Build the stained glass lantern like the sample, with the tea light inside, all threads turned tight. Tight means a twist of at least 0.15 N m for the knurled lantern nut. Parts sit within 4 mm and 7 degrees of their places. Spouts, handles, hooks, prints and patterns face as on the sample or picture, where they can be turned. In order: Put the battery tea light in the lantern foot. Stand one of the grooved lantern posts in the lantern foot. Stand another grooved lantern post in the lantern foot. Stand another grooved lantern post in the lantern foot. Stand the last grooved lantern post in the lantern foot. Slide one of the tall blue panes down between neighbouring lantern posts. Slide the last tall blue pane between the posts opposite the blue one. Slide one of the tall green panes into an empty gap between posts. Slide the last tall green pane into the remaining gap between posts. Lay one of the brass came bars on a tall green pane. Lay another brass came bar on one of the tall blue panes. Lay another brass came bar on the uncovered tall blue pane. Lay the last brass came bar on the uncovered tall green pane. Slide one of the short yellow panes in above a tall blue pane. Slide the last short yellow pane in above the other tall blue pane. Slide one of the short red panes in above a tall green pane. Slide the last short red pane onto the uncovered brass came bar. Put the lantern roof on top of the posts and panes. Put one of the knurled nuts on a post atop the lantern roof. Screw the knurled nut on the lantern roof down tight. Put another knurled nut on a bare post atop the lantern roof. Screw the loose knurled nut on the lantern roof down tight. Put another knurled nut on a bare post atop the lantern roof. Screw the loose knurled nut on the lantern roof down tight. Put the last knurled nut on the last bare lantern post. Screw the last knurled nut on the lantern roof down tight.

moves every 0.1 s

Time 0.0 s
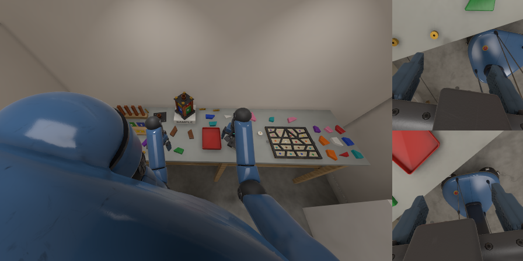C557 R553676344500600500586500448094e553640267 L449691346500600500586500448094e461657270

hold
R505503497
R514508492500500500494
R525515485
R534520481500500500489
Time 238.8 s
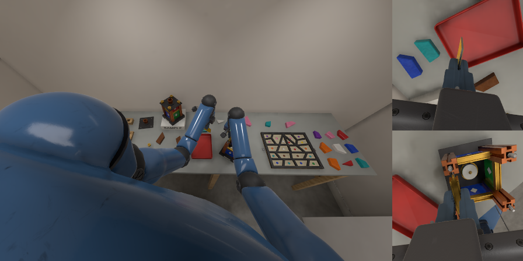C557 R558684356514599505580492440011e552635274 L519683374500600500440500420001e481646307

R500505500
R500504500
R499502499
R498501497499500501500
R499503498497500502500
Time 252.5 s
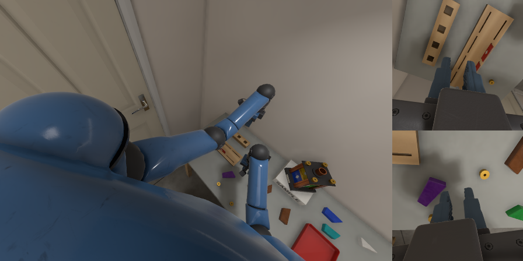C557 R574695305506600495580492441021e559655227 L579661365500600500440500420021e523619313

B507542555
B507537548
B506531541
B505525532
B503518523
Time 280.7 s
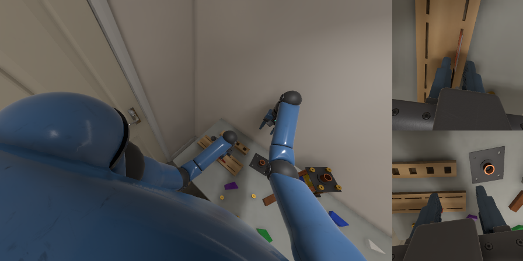C557 R603661353499600499581500441052e578622279 L545706332501600500428500431020e482654283

hold
hold
hold
hold
hold
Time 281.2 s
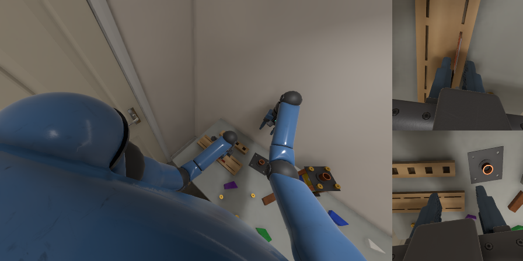C557 R602661353499600499581501441052e577623281 L544706333500600500428500431020e481654285

L498507502 B500500500
L498514501500499500500
L499519500
L500521499
L499518500
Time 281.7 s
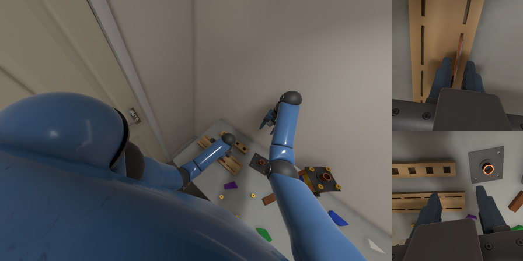C557 R602661353499600499581501441052e577623281 L544714334500600500429500430020e480654285

L499512501
L499506501
L500501500
hold
L500499499500500500479
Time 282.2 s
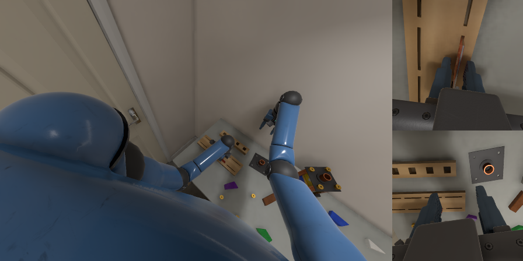C557 R602661353499600499581500441052e577623281 L544717334500600500429500430020e481654285

hold
L500500500
hold
hold
hold
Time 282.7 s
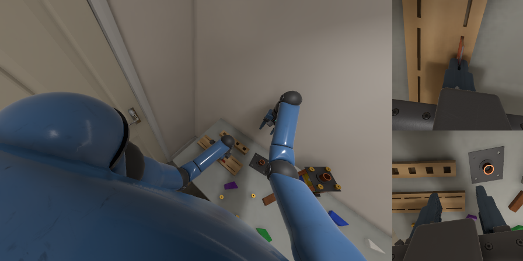C557 R602661353499600499581500441052e577623281 L544717334500600500429500430001e481654285

hold
R502509494 L500492500
R505521488 L500483500
R508532482 L500475500
R509539477 L500470499
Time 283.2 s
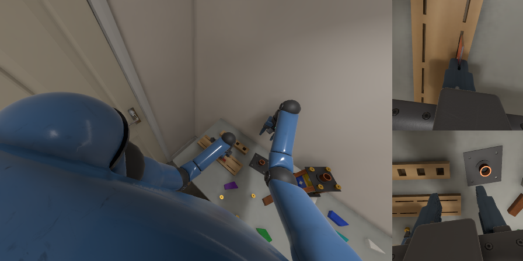C557 R605672347499600499581500441052e577628276 L544709334500600500429500430001e481654284

R510544475 L500472499
R510544475501501499500 L500480500
R510544475 L500490500
R510544475 L500497500
R510543476
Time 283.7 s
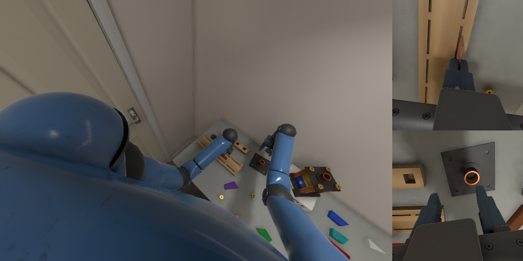C557 R610696333499600500580500440052e576640262 L544702334500600500429500430001e481654285

R510542476
R508534480
R505524486
R502512493
hold
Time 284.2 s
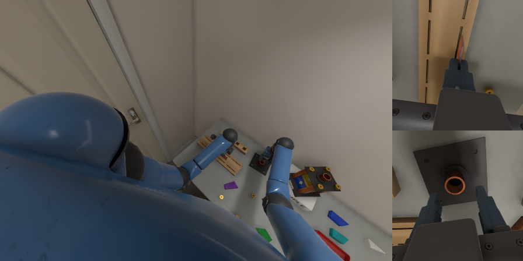C557 R613710326500600500580500440052e576644256 L544702334500600500429500430001e481654285

hold
R500500500
hold
R500503501
R500510503
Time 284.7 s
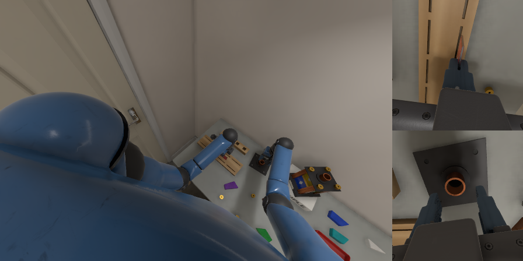C557 R613712326500600500580500440052e576644256 L544702334500600500429500430001e481654285

R499518504500501500500
R499523502
R499522501
R500516500
R500509500
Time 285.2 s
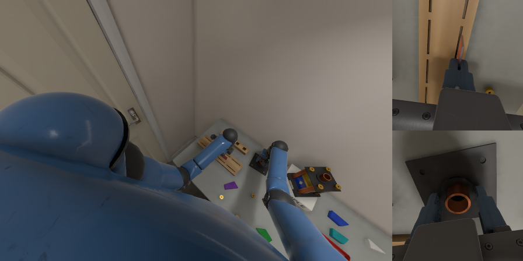C557 R613722327500600500579500439052e577641259 L544702334500600500429500430001e481654285

hold
hold
hold
hold
R500501500500500500460
R500500500500500500460
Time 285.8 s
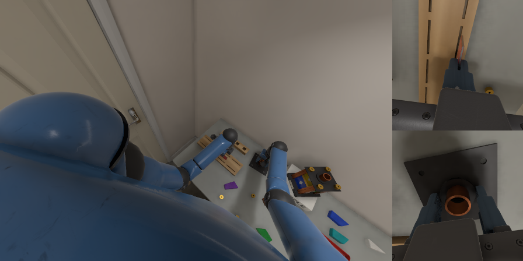C557 R613723327500600500579500439052e577641259 L544702334500600500429500430001e481654285

R500499500500500500460
hold
hold
R500500499500500500460
hold
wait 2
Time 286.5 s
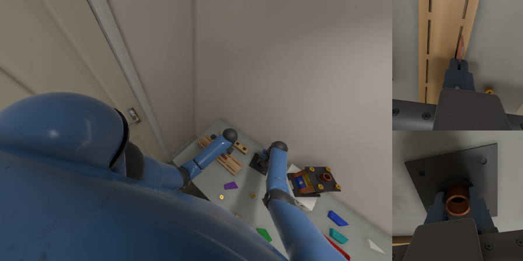C557 R613723327500600500579500439033e577641259 L544702334500600500429500430001e481654285

hold
R500490500 L503497502500496500500
R499478500 L507494504500491500500
R499465499 L510492505500486500500
R496457495 L513490507500483500500
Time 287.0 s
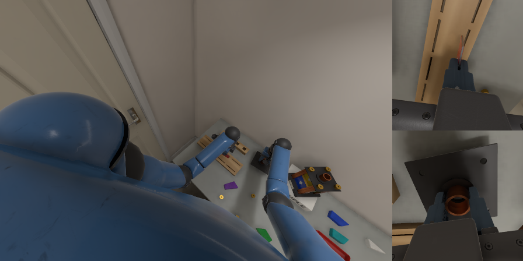C557 R613711326500600500579500439033e576643256 L547699336500600500441500419001e484653287

R489460484 L514488508500482500500
R482469474500499500500 L514488508500482500500
R477480466 L513489507500482500500
R474489462 L513489507500482500500
R472496460 L514488508501481500500
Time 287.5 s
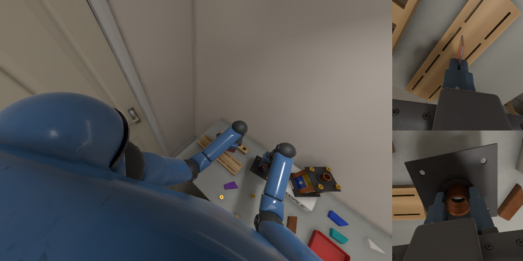C557 R601699310500600501580500440033e567652241 L555693340500600500473500404001e492649292

R473499462 L514489508500481500500
R479500469 L514489508500482500500
R485500478 L514489508500482500500
R492500489 L514489508500482500500
L514489508500481500500
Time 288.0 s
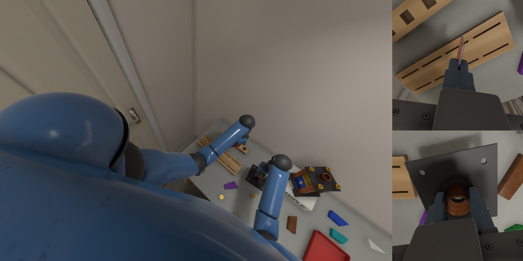C557 R593699298500600500580500440033e559656227 L563687345500600500508500400001e499644298

R500499500 L514489509500481500500
L514489508500482500500
L514489508500482500500
L513489507500482500500
L513488507500481500500
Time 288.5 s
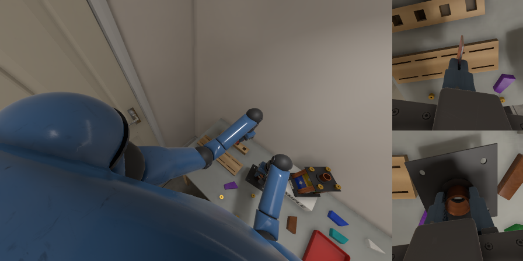C557 R593699298500600500580500440033e559656227 L571682349499600500543500410001e507637303

L514488508500481500500
L515489508500482499500
L514489508501482499500
L514489508501482500500
L513489507500483500500
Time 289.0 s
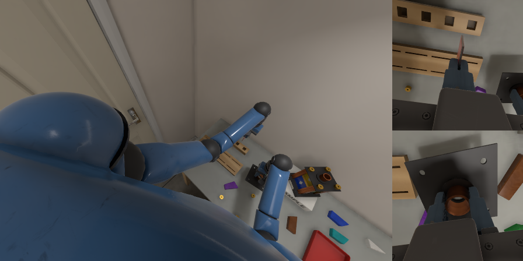C557 R593699298500600500580500440033e559656227 L579676354500600500572500430001e514629307

L510491506500486500500
L507493505500489500500
L504496502500494500500
hold
L500499500
hold
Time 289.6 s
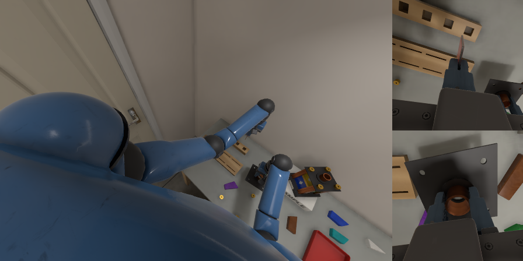C557 R593699298500600500580500440033e559656227 L582673355499600500580500440001e517625309

hold
B497497496
B491492489
B483486481
B477480473
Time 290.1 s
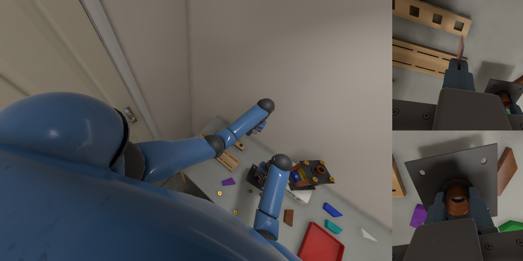C557 R593699297500600499580500440033e560656227 L582674354500600499580500440001e517625309

B472475467
B467472462
B464470459
B462469456
B462469455
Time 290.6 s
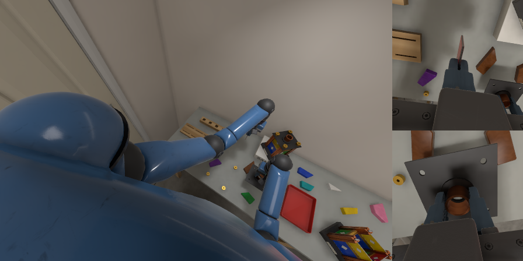C557 R593699298500600500580500440033e558656231 L582673355499600500580500440001e515625313

B462469455
B463469456
B465471459
B469475464
B475479470
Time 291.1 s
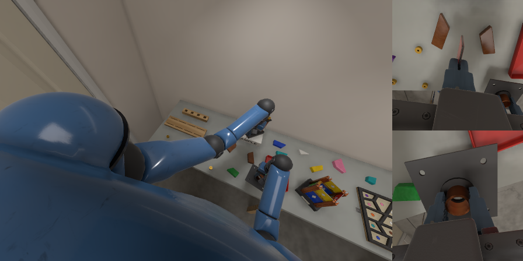C557 R593699298499600501580501440033e558656231 L581673356499600500580501440001e515625313

B480483476
B487488484
B493494492
B500495494
B506488484
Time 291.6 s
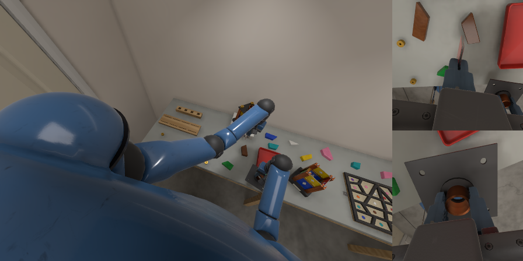C557 R593699298500600500580500440033e560656227 L582673356500600500580500440001e517625310

B512476468
B516465453
B520456441
B521450435
B522449433
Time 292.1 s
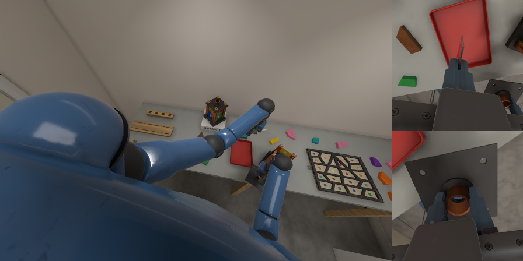C557 R592700297499600500580500440033e555656228 L581674355499600500580500440001e511625310

B520452437
R496497499500499499500 B518459444
B514469456
B509481471
B504492488
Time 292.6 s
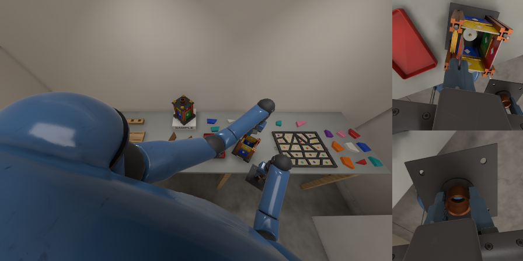C557 R592700298499600500580501441033e557656228 L581674356499600500580501440001e514625310

hold
hold
hold
hold
hold
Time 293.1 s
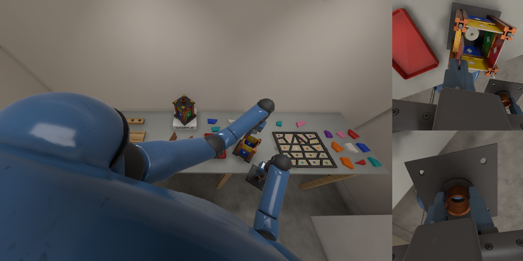C557 R593699298500600500581500441033e560656227 L582673355500600500580500440001e518625309

L500500503500499500500 B500500500
L495500508
L493499507
hold
hold
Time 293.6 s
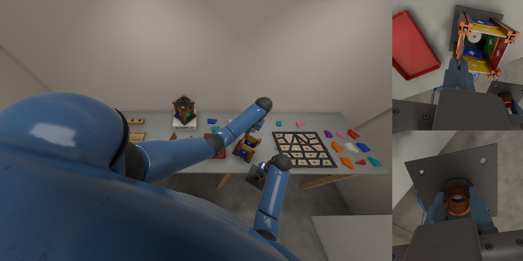C557 R593699298500600500580500441033e560656226 L580673358500600499581500441001e517625310

hold
hold
hold
hold
L500499500
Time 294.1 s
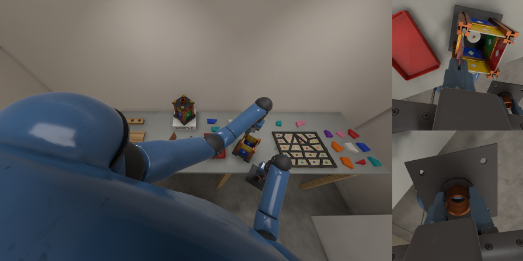C557 R593699298500600500580500441033e559656227 L580673358500600500581500441001e516625311

hold
L500500499
L500500499
hold
L500501498499500501500
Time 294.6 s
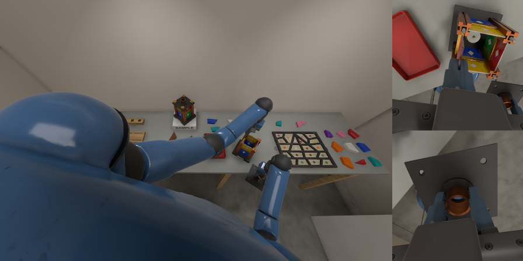C557 R593699298500600500580500441033e559656227 L580673358500600499581500441001e517625311

L500504495498500502500
L501508495497500502500
L501511497497500502500
L500511499497500502500
L500508500
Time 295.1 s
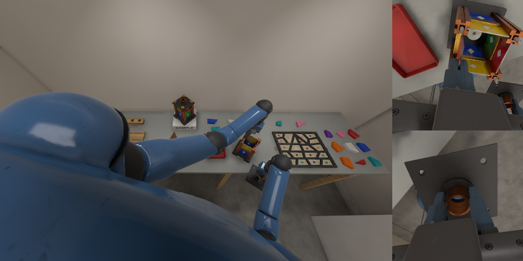C557 R593699298500600500580500441033e559656227 L581678356496600494581500441001e519622312

L499505500
L499504499
hold
L500500501
L501502501501500499500
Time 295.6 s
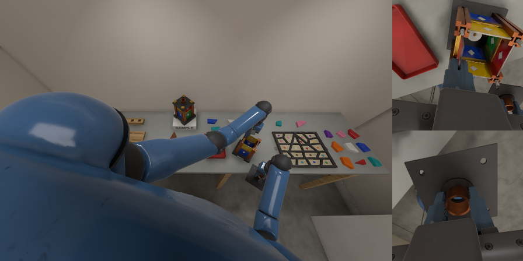C557 R593699298500600500580500441033e559656227 L581680356496600494581500441001e519621312

L500505500503500498500
L500505499503500498500
L500502499502500499500
L500500500
hold
hold
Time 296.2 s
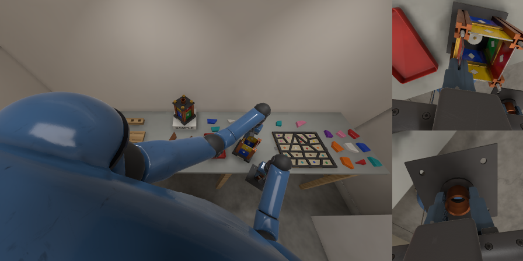C557 R593699298500600500580500441033e559656227 L581682356498600498581501441001e517624310

hold
L499503499501500499500
L499508499502500498500
L499513499
L499516499
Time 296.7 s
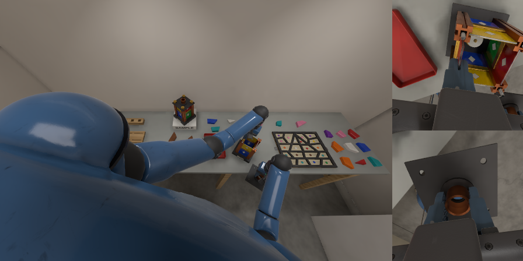C557 R593699298500600500580500441033e559656227 L581686356499600499581500441001e516626309

L499515500
L500512500
L500509500
L500506499
hold
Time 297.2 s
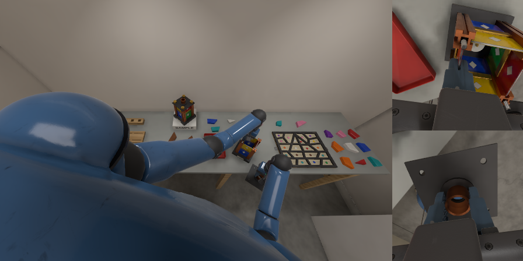C557 R593699298500600500580500441033e559656227 L581692356499600499581500441001e516626309

hold
L499500500
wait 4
L499501500
hold
L499501500500500500500
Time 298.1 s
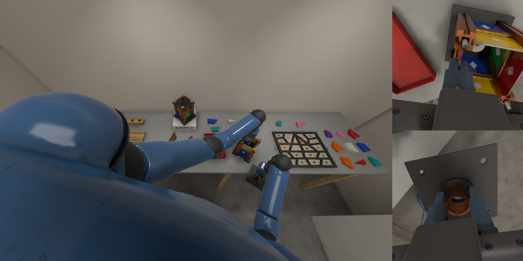C557 R593699298500600500580500441033e559656227 L580692356500600500581500441001e516626310

hold
hold
L499501500500500500512
hold
hold
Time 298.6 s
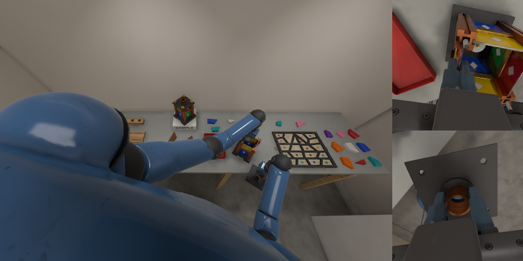C557 R593699298500600500580500441033e559656227 L580692356500600500581500441011e516627309

hold
hold
hold
hold
L500499499
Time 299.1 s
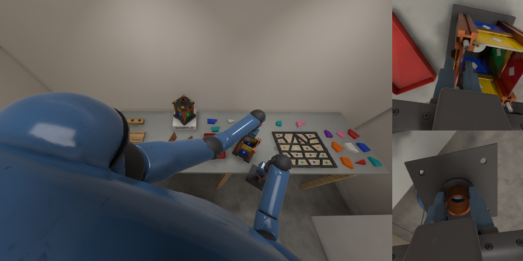C557 R593699298500600500580500441033e559656227 L580692356500600500581500441013e516627309

hold
hold
hold
L500488500
L499476500
L496465502
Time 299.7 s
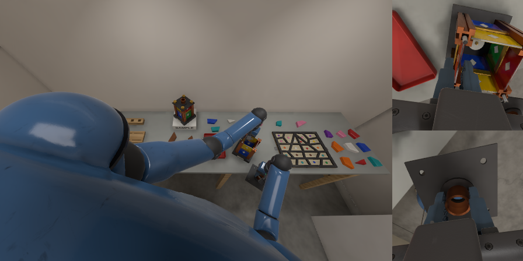C557 R593699298500600500580500441033e559656227 L580687356500600500581500441013e515627309

R498498501 L491459506500500500504
R491495507 L478469516
R483492514 L464486523500500501508
R473488523 L456503521
R465486529 L454513515499500500510
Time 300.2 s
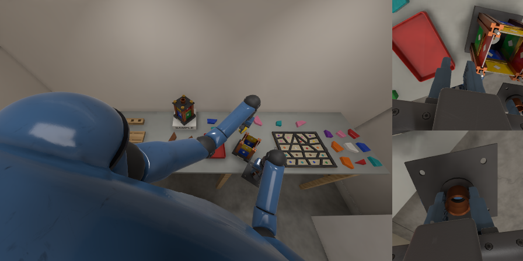C557 R586696304500600500580500441033e559656231 L566675365500600500581501441021e508631312

R463486533 L454519509
R464487534 L455522505500500500504
R464488535 L455523503
R464488534 L455523503501500501504
R464484532 L455523504
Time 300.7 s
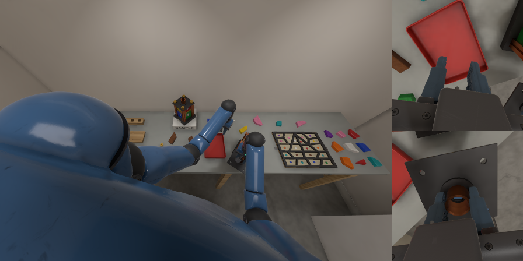C557 R566690323500600500580499441033e557651246 L541687368500600500581500441032e491643307

R463480530 L455523504500500500503
R463477529 L455522504
R465475529 L457521503
R475477534500500501500 L465518502
R490481539 L476513502
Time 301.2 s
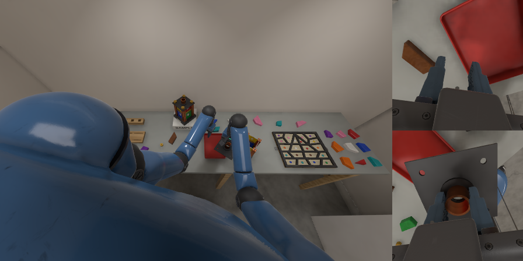C557 R548678340500600499580500441033e551642264 L518699370500600500581500441035e479650301

R512490538 L488506501
R529498534 L497501500500500501503
R531502525
R525502516 L501499500500500500500
R514501507
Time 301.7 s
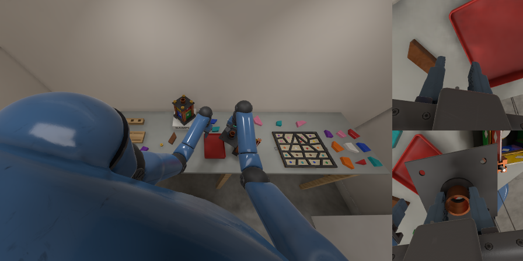C557 R558677356499600499580500441033e555630278 L514701370499600500581500441036e477650300

R504499502
hold
hold
hold
hold
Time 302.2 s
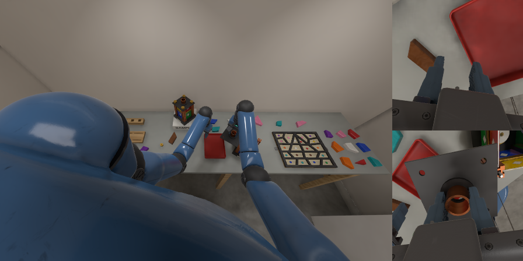C557 R559677357500600500580500441033e556630278 L515701371500600500581500441038e478650301

hold
hold
R510499497
R521499495
R534499493
